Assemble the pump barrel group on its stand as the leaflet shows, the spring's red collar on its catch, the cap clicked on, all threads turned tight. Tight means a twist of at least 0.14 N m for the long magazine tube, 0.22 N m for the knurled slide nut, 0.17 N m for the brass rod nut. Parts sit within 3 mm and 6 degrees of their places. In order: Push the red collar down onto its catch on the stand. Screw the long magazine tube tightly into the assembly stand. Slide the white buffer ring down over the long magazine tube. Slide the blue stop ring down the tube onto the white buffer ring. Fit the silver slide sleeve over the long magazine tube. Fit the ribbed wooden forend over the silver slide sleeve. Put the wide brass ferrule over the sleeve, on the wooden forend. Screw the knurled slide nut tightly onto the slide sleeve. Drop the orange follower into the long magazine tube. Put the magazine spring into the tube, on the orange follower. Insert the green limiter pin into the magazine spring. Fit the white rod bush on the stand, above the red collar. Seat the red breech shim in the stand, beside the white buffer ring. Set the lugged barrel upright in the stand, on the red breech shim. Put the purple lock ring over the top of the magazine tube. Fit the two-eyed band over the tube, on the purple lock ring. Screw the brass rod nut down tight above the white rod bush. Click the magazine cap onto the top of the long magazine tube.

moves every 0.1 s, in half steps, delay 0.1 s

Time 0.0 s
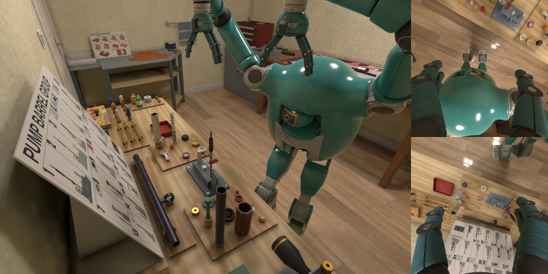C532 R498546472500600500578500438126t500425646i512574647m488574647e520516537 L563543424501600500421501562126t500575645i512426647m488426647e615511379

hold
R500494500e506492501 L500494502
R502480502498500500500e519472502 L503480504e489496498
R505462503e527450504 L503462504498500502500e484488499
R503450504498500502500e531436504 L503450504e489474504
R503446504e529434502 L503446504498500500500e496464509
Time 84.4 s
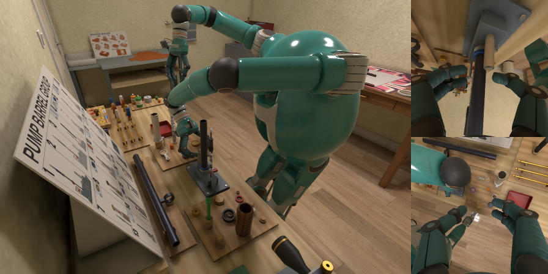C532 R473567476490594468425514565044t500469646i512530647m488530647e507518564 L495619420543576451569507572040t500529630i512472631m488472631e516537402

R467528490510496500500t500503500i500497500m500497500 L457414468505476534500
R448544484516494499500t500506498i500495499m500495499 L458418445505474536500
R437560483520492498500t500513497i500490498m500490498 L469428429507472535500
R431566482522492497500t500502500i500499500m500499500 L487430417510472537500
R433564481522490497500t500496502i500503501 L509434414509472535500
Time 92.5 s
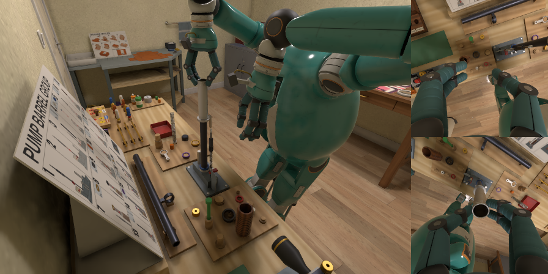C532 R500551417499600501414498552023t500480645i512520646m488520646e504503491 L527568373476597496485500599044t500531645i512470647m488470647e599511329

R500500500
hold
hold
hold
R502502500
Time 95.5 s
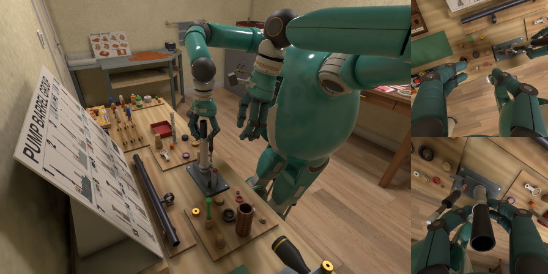C532 R501602417499600500415499552029t500477645i512522646m488523646e495527490 L527568373476597496485500599044t500531645i512470647m488470647e600511329

Ri500502500
Rt500498500
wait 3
R500480500 L498516490501498494500t500504500i500496500m500496500
R500458500 L498534480503496485500
R498446500e507464505 L498550470507494476500
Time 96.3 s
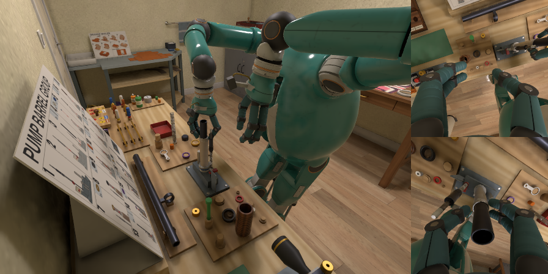C532 R501597417499600500415499552032t500475646i512524646m488524646e496525491 L527572371482598497484500599049t500534645i512468647m488467647e598511329

R498442500 L496564462508492472500
R500440500 L498572462508492470500e462496504
R498438502 L500576461508492468500
R492440518496504503500 L500574463508492470500
R483444534493510506500 L501576467508492470500
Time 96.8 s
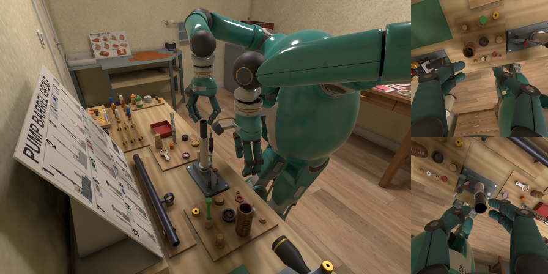C532 R500583418498600500415499552032t500475646i512524646m488524646e498517492 L528589362508600504477498597052t500535645i512466646m488466646e590511330

R471456559489512508500 L501572473506492468500
R463468577486514509500 L501568477506494468500
R461478588486512509500 L500564482506494468500
R462486590488510509500 L501556487506494470500e432522516
R462488590489508508500 L500546492505494476500
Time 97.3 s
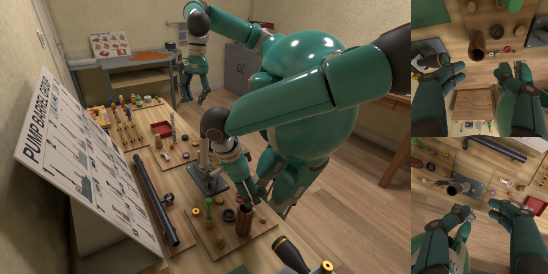C532 R490572439489599488422499562032t500475646i512524646m488524646e495510521 L529609356539591513469500595052t500535645i512466646m488466646e568517333

R461486588491506506500 L499530496503496485500
R461486586493504504500e520500594 L502516500500498492500
R460486582495502505500 L500506500
R469490566497502505500 L500502500500500500500
R477494546498502502500
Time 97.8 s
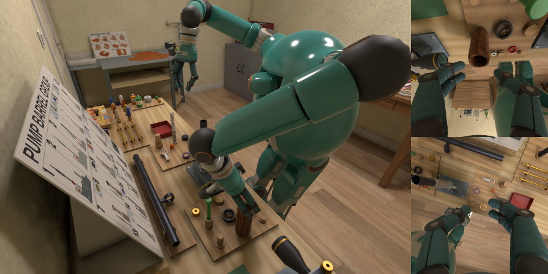C532 R480569461483597481424500565032t500475646i512524646m488524646e500511546 L529613355546588515468501595052t500535645i512466646m488466646e563520334

R486496523
R495496507500500500500
R498498502
hold
R500500500
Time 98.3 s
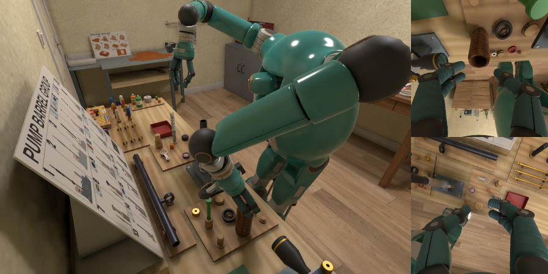C532 R478568464483597481425500566032t500475646i512524646m488524646e502512549 L529614355546588515468501595052t500535645i512466646m488466646e563520334

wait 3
Rt500497501i500503501m500503501
Rt500485504i500515504m500514504
Rt500468504i500528503m500527503
Rt500460500i500541500m500541500
Rt500467497i500537497m500537497
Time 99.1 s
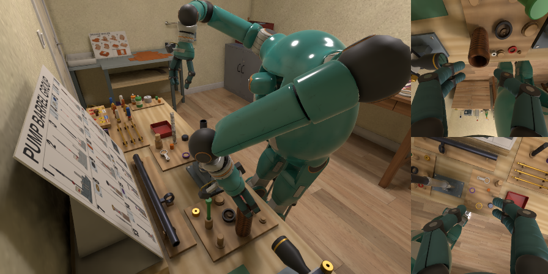C532 R478568464483597481425500566072t500454650i512543650m488542650e501512549 L529614355546588515468501595052t500535645i512466646m488466646e563520334

hold
Rt500488497i500511497m500511497
hold
hold
Rt500500499 L500514498
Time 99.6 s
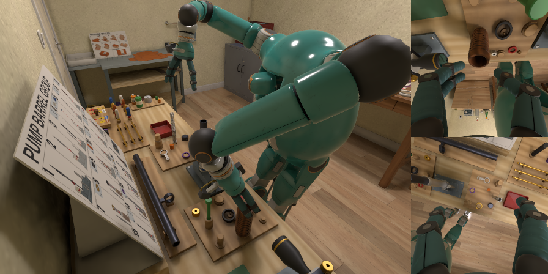C532 R478568464483597481425500566126t500424646i512574647m488574647e501512549 L529614355546588515468501595052t500535645i512466646m488466646e563520334

Rt500501500 L500530498
L500534500502502500500
L500528500
R500500500 L500524500
L500522500
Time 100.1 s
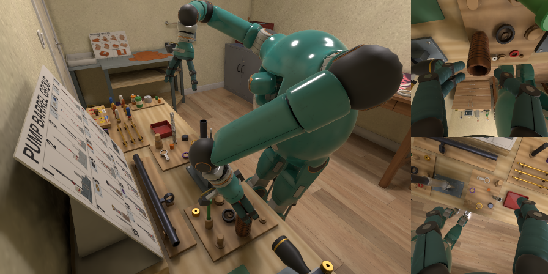C532 R478568464483597481425500566126t500425645i512574647m488574647e501512549 L529620355546587515468500595052t500535645i512466646m488466646e560524334

hold
L500504500
Lt500496500i500504500m500504500
Lt500495500i500505500m500505500
Lt500495500i500505500
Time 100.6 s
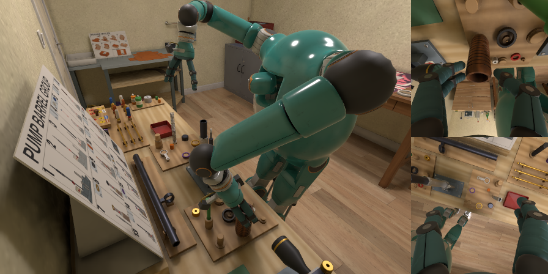C532 R478568464483597481425500566126t500425645i512574647m488574647e501512549 L529623355546587515468500595047t500532645i512469647m488469647e559525334

Lt500495500i500505500m500505500
Lt500499500i500501500m500501500
Lt500492498i500506499m500506499
Lt500483495i500512497m500512497
Lt500478492i500517495m500516495
Lt500480493
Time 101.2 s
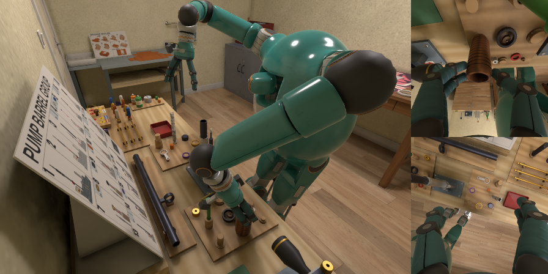C532 R478568464483597481425500566126t500425645i512574647m488574647e501512549 L529623355546587515468500595039t500528645i512472646m488472646e559525334

Lt500479493i500518495m500517495
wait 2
Rt500508500i500492500m500492500 L500476500
Rt500512500i500488500m500488500 L498452500e515472501
Rt500511500i500489500m500489500 L495438507500502500500
Rt500509499i500489499m500489499 L493432516500508500500
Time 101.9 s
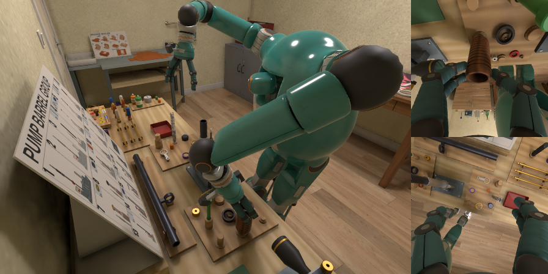C532 R478568464483597481425499566113t500434646i512564647m488564647e502511549 L529616355546588515468500595038t500528645i512472646m488472646e562520335

Rt500507500i500489500m500489500 L486424530500514500500
Rt500506500i500489500m500489500 L476414544500520500500
Rt500506500i500488500m500488500 L472414553500522500500
Rt500507500i500488497m500488497 L470416553500520500500e474460532
Rt500507500i500488493m500488493 L467416556502518500500e471460537
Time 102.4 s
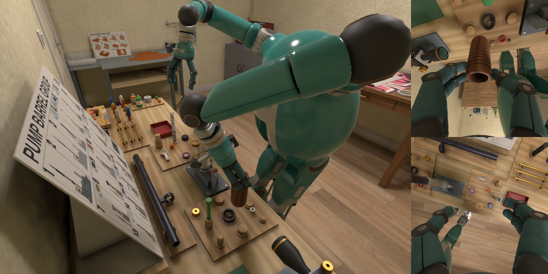C532 R478568464483597481425500566086t500445646i512548647m488548647e501511549 L523594365547588508484500599038t500528645i512472646m488472646e559510340

Rt500508500i500487486m500487486 L465420556502516500500e471466537
Rt500509498i500489487m500489487 L463420559500514500500e464470542
Rt500509494i500497493m500497493 L464426563500514498500e463470547
Rt500509490i500498496m500498496 L463428567500512500500e462472551
Rt500510487 L464430571500512500500e461472557
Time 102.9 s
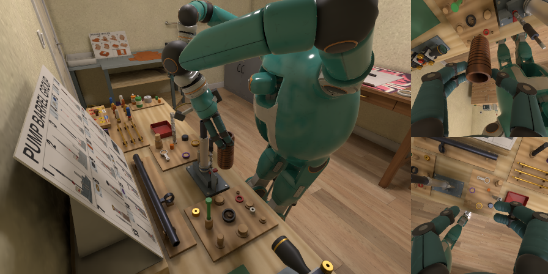C532 R478568464483597481425500566058t500456644i512532632m488532632e501512549 L514575379548588502497499600038t500528645i512472646m488472646e552503349

Rt500510493i500499499m500499499 L467434574500510500500e462474561
Rt500506501i500495498m500495498 L467442578500510498500e459480566
Rt500498501i500499500m500499500 L466446583500512500500e458482572
Rt500500496 L469456586500512500500e458488574
Rt500501497i500499500m500499500 L473474587500514500500e460496574
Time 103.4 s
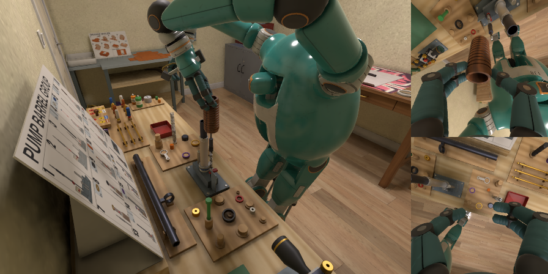C532 R478568464483597481425500566045t500467635i512529630m488529630e501512549 L503556402548588496509500600038t500528645i512472646m488472646e539496370

Rt500506497i500495498m500495498 L478496582500516500500e464502571
Rt500499499i500501500m500501500 L489516553500512498500
Rt500500498 L495528526500508500500
L499526506
Rt500500499 L500516500
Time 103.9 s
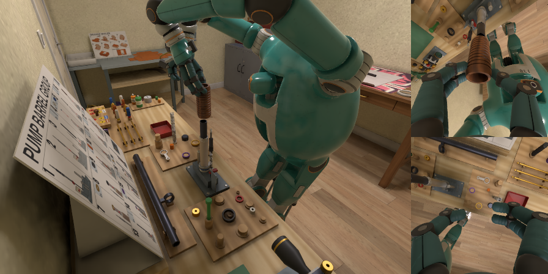C532 R478568464483597481425500566044t500469630i512529630m488529630e501512549 L499558417547588490520500598038t500528645i512472646m488472646e533498381

L500508498
L500506500
L500504500
hold
L500502500
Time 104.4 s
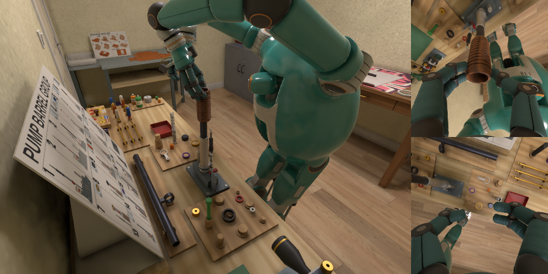C532 R478568464483597481425500566044t500469630i512530630m488530630e501512549 L499560417547588491520500598038t500528645i512472646m488472646e533499380

hold
hold
hold
L500506500498500502500
L500516500499500504500
L500530500
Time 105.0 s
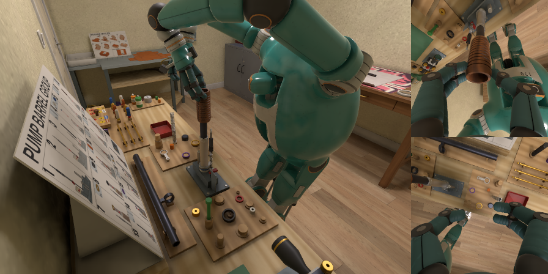C532 R478568464483597481425500566044t500469630i512530630m488530630e501512549 L499561417546588490520501598038t500528645i512472646m488472646e533499380

L502542500
L500552500
L500552500
L500540500
L500526500
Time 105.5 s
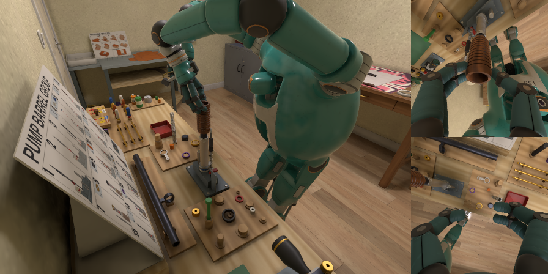C532 R478568464483597481425500566044t500469630i512530630m488530630e501512549 L500574417546588490520501598038t500528645i512472646m488472646e530504378

L500516500
L500512500e499498504
L500510500
L500508500
hold
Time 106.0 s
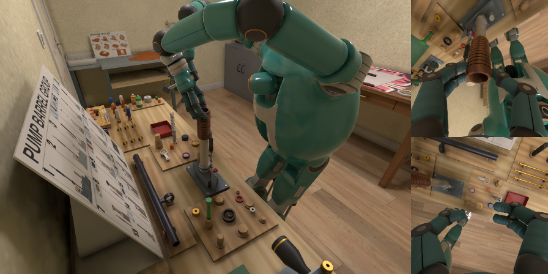C532 R478568464483597481425500566044t500469630i512530630m488530630e501512549 L500578417545589490520501598038t500528645i512472646m488472646e529505379

L500502500
hold
hold
L500524500
L500550500
L502568500
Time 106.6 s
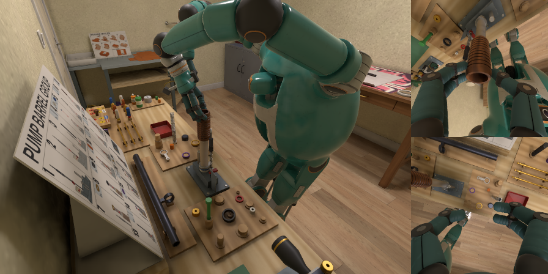C532 R478568464483597481425500566044t500469630i512530630m488530630e501512549 L500582417545589490520501598038t500528645i512472646m488472646e528508378

L500572500
L500576500
L502574500e485534505
L502562500
L500548500
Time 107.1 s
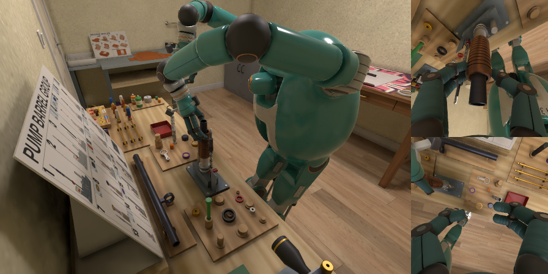C532 R478568464483597481425500566044t500469630i512530630m488530630e501512549 L500602417546588490520501598038t500528645i512472646m488472646e524518379

L502536498
L502526500t500485496i500514497m500513497
L502514500t500495499i500505499m500505499
Lt500501500i500499500m500499500
Lt500502500i500498500m500498500
